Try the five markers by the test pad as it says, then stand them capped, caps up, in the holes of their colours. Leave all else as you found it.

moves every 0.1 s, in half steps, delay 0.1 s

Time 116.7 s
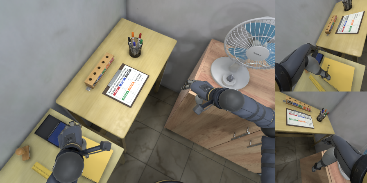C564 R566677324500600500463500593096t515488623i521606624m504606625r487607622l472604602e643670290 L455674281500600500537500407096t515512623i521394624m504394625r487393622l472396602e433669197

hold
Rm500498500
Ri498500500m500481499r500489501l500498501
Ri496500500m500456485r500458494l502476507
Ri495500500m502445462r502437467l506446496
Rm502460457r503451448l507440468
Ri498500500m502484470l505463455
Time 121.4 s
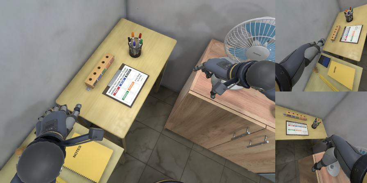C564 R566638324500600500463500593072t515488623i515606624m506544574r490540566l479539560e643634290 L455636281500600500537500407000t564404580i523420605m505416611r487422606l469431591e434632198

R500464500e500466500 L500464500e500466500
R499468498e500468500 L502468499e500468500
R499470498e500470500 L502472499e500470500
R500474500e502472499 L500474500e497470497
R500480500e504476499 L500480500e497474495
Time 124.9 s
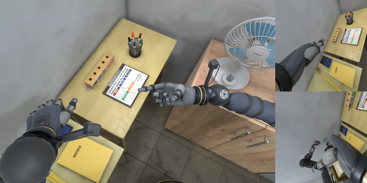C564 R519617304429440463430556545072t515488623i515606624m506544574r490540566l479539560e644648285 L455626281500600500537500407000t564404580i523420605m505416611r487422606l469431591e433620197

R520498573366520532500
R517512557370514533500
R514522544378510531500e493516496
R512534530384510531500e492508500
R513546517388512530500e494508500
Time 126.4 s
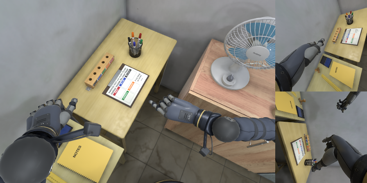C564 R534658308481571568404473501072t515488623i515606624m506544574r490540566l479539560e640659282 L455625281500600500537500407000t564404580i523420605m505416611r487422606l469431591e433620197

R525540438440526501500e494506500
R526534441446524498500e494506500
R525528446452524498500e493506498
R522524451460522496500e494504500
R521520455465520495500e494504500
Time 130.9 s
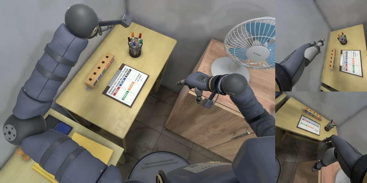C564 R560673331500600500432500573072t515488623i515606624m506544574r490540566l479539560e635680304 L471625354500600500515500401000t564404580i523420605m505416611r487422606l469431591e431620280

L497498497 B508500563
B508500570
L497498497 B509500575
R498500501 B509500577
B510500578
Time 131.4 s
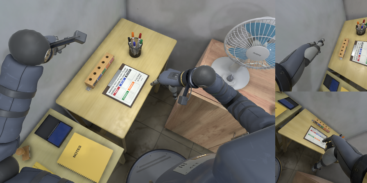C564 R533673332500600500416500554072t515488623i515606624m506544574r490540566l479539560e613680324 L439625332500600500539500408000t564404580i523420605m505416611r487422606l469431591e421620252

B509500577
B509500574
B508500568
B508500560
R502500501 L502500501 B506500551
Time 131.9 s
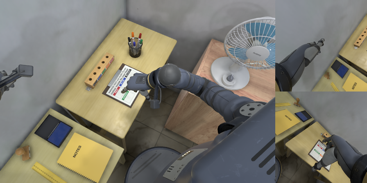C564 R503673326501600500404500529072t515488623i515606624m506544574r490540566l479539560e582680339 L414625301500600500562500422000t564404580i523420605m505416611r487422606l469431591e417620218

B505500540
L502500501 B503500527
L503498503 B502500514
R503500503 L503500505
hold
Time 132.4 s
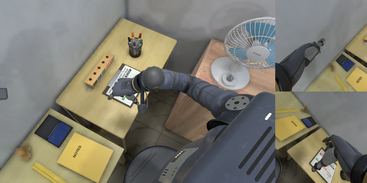C564 R492673321501600500402500519072t515488623i515606624m506544574r490540566l479539560e567680344 L406625287500600500571500429000t564404580i523420605m505416611r487422606l469431591e419620201

R502500501
hold
hold
hold
hold
R502500516t500508502i500492502e515486517 L509508510504500499500i500506495m500507495r500506495l500505496
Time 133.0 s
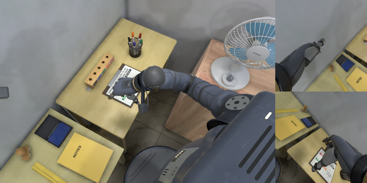C564 R493673321500600500402500519072t515488623i515606624m506544574r490540566l479539560e567680344 L406626287500600500570500429000t564404580i523420605m505416611r487422606l469431591e419620202

R502502537t500512501i500489501e531474531 L519518524510500499500t499499500i500507495m500508494r500507495
R503504565499502498500t500512501i500488501e543474530 L534534543516502498500t497499499i500507495m500508495r500507496l500505497
R505506590499504498500t500510498i500489494 L547546558522504496500t498499499i500507496m500508496r501507496l501504497
R505508604501504498500t500509493i500488487 L555554566526504495500t498499499i500507496m500508495r501507496l501504497
R504508609501504496500t500512485i500488483 L556556570528502497500t503501500i500502501m500502500r500503500l501503499
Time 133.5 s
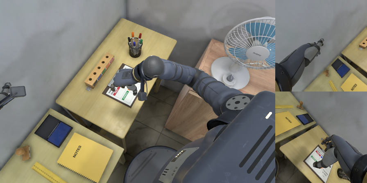C564 R493674334502600500402502520050t515502624i515590624m506544574r490540566l479539560e575675350 L413632296502599511570507428000t562403579i523429598m505426605r487431600l469438586e419625203

R505508611501504496500t501510484i501490488 L556558572528502497500
R505508611501504498500t501511489i501490495 L556560572528502495500
R507508610501504498500t500505498i500499500 L558558571528504495500
R507508610501504498500t501515496i502488496m500500498r500501498l500500498 L558558571528504497500
R505506611501504498500t500504499i500498500m500499500r500501500l501500500 L556560572528502497500e518558535
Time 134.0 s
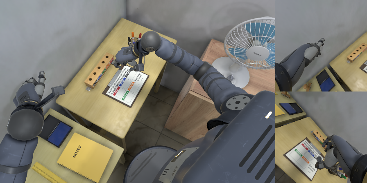C564 R495676364505600500403505524025t516519607i516573608m506544574r490540566l479539560e583669354 L428647316506593535568522430000t565404579i523431599m505428604r487434600l470441585e421639210

R505508611501504498500m500500501 L556560572528502497500
R505508611501504498500t500497500i500499500m500500501 L556560572528504497500
R507508610503504497500t500499500i500501500 L558560571528504495500
R504506609503504497500r500499500 L556560572528502495500
R503508605501504498500 L556560572528502497500e552578540
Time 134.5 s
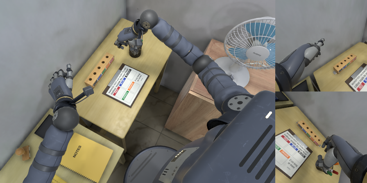C564 R496678394508600500404508527018t517523606i517569607m506544574r490541566l479539560e580662359 L444663337511581558567537436000t565404579i523431599m505428604r487434600l470441585e428657220

R503510590501504498500 L556560572530502496500e560576538
R503512572501502498500 L556560572530502496500
R502514547 L553558569528502497500
R501514527 L550552563526502497500
R500514515 L540540549520502497500
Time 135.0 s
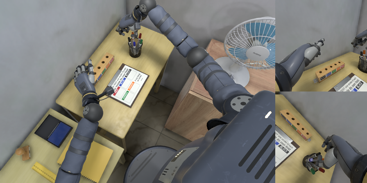C564 R497681416510599500405510529019t517523606i517571607m506544574r490540566l479539560e572655362 L459679357515563576568549445000t565404579i523431599m505428604r487434600l470441585e445678231

R501510510 L525528533512500499500e549530520
R500506506 L510514516506500500500
hold
hold
hold
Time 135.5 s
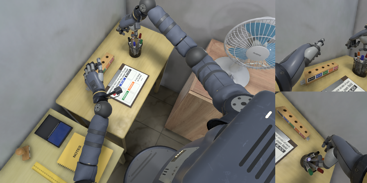C564 R497684419510599501405510529019t517523606i517571607m506544574r490540566l479539560e571655362 L466685365517555582567554450000t565404579i523431599m505428604r487434600l470441585e457685236

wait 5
L500498500
hold
hold
hold
R500504500t501505500i501495500
R502508499502500499500
R502516499i500495500
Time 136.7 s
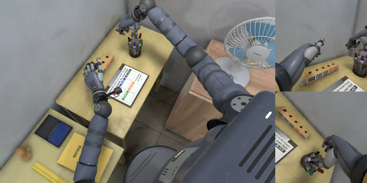C564 R497684419510599501405510529017t517524606i517569607m506544574r490540566l479539560e571655362 L465685365517555582568554450000t565404579i523431599m505428604r487434600l470441585e456685236

R504520499502500501500i500495500
R504526499t500501500i500495500
R504528499t500502500i501495500
R502522499t500503500i501495500
R502514499t500504500i500495500
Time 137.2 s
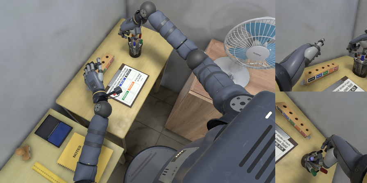C564 R498690419510599502405509529008t517529606i518561608m506544574r490540566l479539560e573658360 L465685365517555582568554450000t565404579i523431599m505428604r487434600l470441585e456685236

Rt500504500i500495500
R500498500t500504500i500495500
R500486500t501503498i501496498l500500499
R500472500t502513492i503487491m500500498r500500498l500500498
R498444499t503522486i505480484m500500497r500500497l500500497
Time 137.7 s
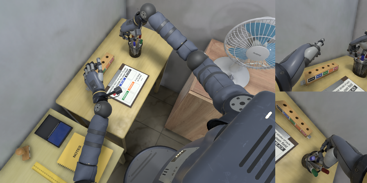C564 R498690419510599502405509529002t517533607i518557609m506544574r490540566l479539560e573659360 L465685365517555582568554450000t565404579i523431599m505428604r487434600l470441585e456685236

R496420499t503524484i506478482m500500497r500500497
R496400499t503526483i506476481m500500497r500500497l501500497
R497394497t502526482m500500497r500500497
R497402495497502503500m500500497r500500497l501501498
R495418491491504506500i506476480m500500497r500500497l500500498
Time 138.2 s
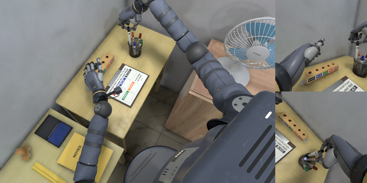C564 R498669418510600502405509529002t519533607i518557608m506544569r491540562l479539555e570649364 L465685365517555582568554450000t565404579i523431599m505428604r487434600l470441585e456685236

R495448483485508512500
R493474475479512516500m500500497r500501497l500500498
R494492470474514519500
R496498468473514522500
R497502466473516522500i506475480m500501498r499501499l500501499
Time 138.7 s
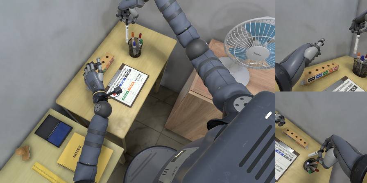C564 R496656413497599487407502537002t519534607i518557609m506544565r491540558l479540553e569647364 L465685365517555582568554450000t565404579i523431599m505428604r487434600l470441585e456685236

R495502466471516522500
R495502466471514522500
R493504467473514522500r500502499l500501499
R495506466473516522500
R495506466471516522500
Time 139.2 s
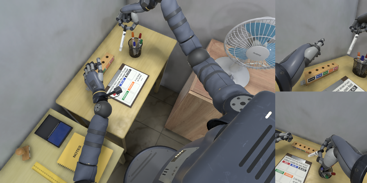C564 R494657403474590464413495550002t519534607i518557609m506545563r490542557l478541551e574658361 L465685365517555582568554450000t565404579i523431599m505428604r487434600l470441585e456685236

R495506464471514522500
R495506464473514522500
R495508464473514522500
R495508464473514522500
R495508464473514522500
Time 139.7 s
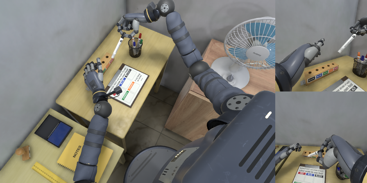C564 R491658393451571449423493563002t519534607i518557609m506545563r490543556l478541551e578671353 L465685365517555582568554450000t565404579i523431599m505428604r487434600l470441585e456685236

R495508464473514522500
R495508466474514519500
R494506470476512517500
R496504478483508513500
R499502488492504508500
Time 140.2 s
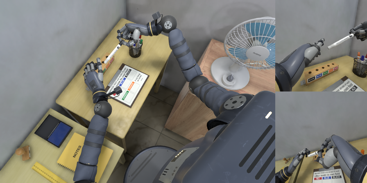C564 R489659383433546442433496574002t519534607i518557609m506545563r490543556l478541551e580683342 L465685365517555582568554450000t565404579i523431599m505428604r487434600l470441585e456685236

R499500496497502503500
R499500498
hold
hold
L512488515501504502500i500508492m500510492r501508492l500507493
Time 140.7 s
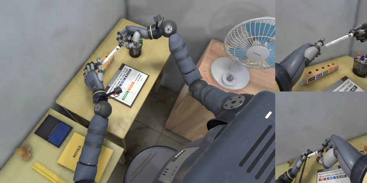C564 R489659382430541442435497576002t519534607i518557609m506545563r490543556l478541551e580685340 L465685365517555582568554450000t565404579i523431599m505428604r487434600l470441585e456685236

L527476532501506502500i500509491m500511490r501510490l500508492
L537470544501508504500i499509490m500510490r500509490l501507491
L539472545499508504500i500507490m500507489r500507489l501505491e505474550
R500500500 L537474538i500506490m500506489r500506489l500504491e506478544
L531478529i500506490m501507488r500506489l500504491e513486534
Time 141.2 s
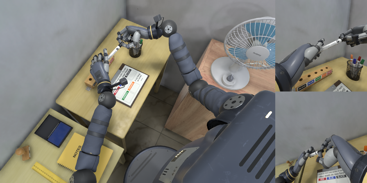C564 R489659382430541442435497576002t519534607i518557609m506545563r490543556l478541551e580685340 L474678375520555581563556446000t565404579i523443585m505442589r488446584l471451572e458681245

L529484523i500506489m500507488r500506488l500504491e518492528
L527484522i500505489m500506488r500505488l500503491
L520488520i500500499m500500499r500500499l501500500
L512492515t498499500i500500499m500500499r500500499l501500500
L506496509t497499500i500500498m500500498r500500499
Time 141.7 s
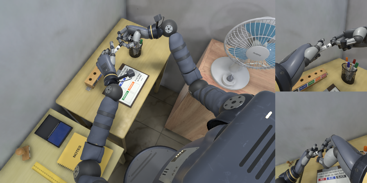C564 R489659382430541442435497576002t519534607i518557609m506545563r490543556l478541551e580685340 L480675381520555581563556446000t565404579i522450574m505449576r488453571l471455562e462679253

L503498505t497499500i500500497m500500497r500500498l499500499
Rt501525481i506474478 Lt497499500i500500496m500500496r500500497l499500499
Lt496498499i500500496m500500496r500500497
Lt496498499i500501495m500500495r500500496l500500498
Lm500500495r500500496
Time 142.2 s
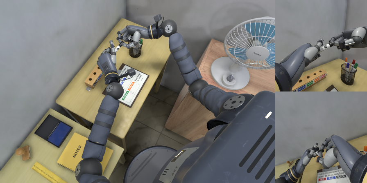C564 R489659382430541442435497576002t519534607i519557609m506545563r490543556l478541551e580685340 L480675382520555581563556446000t559402579i522452571m505450570r488453567l471455561e463678254

Lt498499500i500500495m500500495r500500496l500500498
Li500500495m500499496r500500496l500500498
Rt500520487i504479485 Lm500499496r500499496
Rt499507497i501492496 Lt503502501i501500495m500499496r500499497l500500498
Rt500499500i500501500 Lt506503501m500499496r500499497
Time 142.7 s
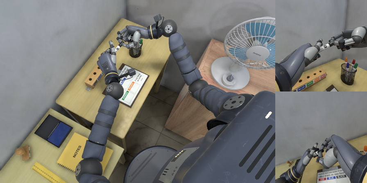C564 R489658382430541442435497576002t519534607i519557609m506545563r490543556l478541551e580685340 L480675382520555581563556446000t558401578i522453569m505450565r488452561l471455558e463678254

R498504499498500501500t500498500i500502500 Lt506503501m500499496r500499496l500500498
R497504497496498501500t500497500i500504500 Li500500495m500499496
R494506493489490505500t500496500i500505500 Lm500499496r500499496l500500498
R492506492482482509500t499491500i499509499m500499505r500500503l500500503 Li500500495m500499496
R489506490478478510500t498493500i499506499m500498507r500499504l500499503 Lm500499496r499499496
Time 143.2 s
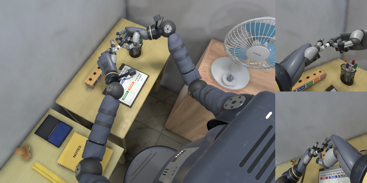C564 R488659381432536436431500573009t519529607i518562609m506545563r490543556l478541551e579685340 L481674382521555581563556446000t563402578i522454567m505451563r488454558l471455555e463678254

R491504490480480510500t498499499m500498507r500498507l501498506 L498502499500500500500i500500496l500500499
R496502493m500500506r500499504l500499504 L498502499r500499497
R499500498497498503500t500503499m500501504r500501503l500500503 Lm500499496r500499497l500500499
Rm500501503r500500502l500500502 Li500500496
Rt500501500 Ll500500499
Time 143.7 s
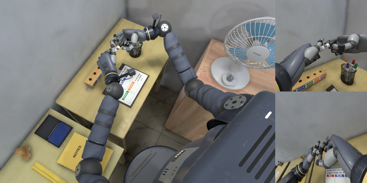C564 R487660379438524425424504564013t517527606i517567608m506543573r490542563l478540557e575685340 L481675382521555581563556446000t563402578i522455566m505452562r487455556l471455554e463678254

Lt501503504m500500497r500500498
Rr500499501l500500501 Lt499505507
Rr500499501
Rr500499501 Lt498503504
Rr500500501l501499501 Lt500502502
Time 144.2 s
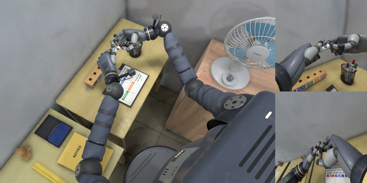C564 R487660379438524425424504565013t517527606i517567608m506543574r490540565l478540559e575685340 L480675382521555581563556446000t561405583i522457566m505453563r487456556l471455553e463678254

hold
Lt502502502
hold
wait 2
R501498496498500501500t500505500i500495500
R503498495497502503500
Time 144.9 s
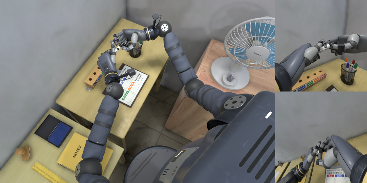C564 R487660379438524425424504565013t517527606i517567608m506543574r490540566l479539560e575685340 L480675382521555581563556446000t562405583i522457566m505453563r487456555l471455553e463678254

R501500496i501495500
Ri501494500
R500500500t500501500
Rt500498500i500499499
Rt500502498i500497497m500500499r500500499l500500499
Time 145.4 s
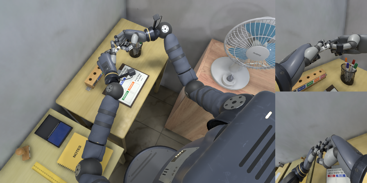C564 R487660378437522426424504565005t517532607i518559609m506543574r490540566l479539560e575686339 L480675382521555581563556446000t562405583i522457566m505453563r487456555l471455553e463678254

Rt501506496i501493495m500500497r500500497l500500497
Rt501509496i502491495l501500497
Rt501507497m500500497r500500497
R502498501t501508497i502489496m500500497r500500497l501501497 L498500499
R505496503m500500497 L495502495
R508494506i502489495m500500497r500500497l500500498 L492504492
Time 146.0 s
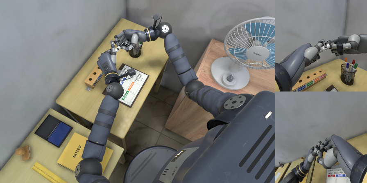C564 R487660378437523426424504565003t518533606i519559608m506544569r491540561l480539556e576686339 L480675382520555581563556446000t562405583i522457566m505453563r487456555l471455553e463678254

R511494510t501509495i502489493m500500497r500500497l500500498 L489506490
R513492511 L487508491
R514490515t501511494i501487492m500500497r499501498l500501498 L483510490
R511490511 L489508489
R508494506t501507497i502492496m500501498r499501498 L492504492
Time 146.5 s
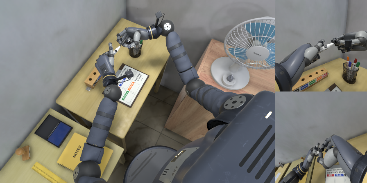C564 R490658380437522426424504565001t518534606i518557608m506544565r490540558l479540553e576685340 L478676380520555581563556446000t562405582i522457566m505453563r487456555l471455553e461679252

R505496505t500504499i501495498m500501498r500501499l500501499 L494502493
R505498503 L497500497
Rr500502499l500501499 L499500498
R500500500i501494497
hold
hold
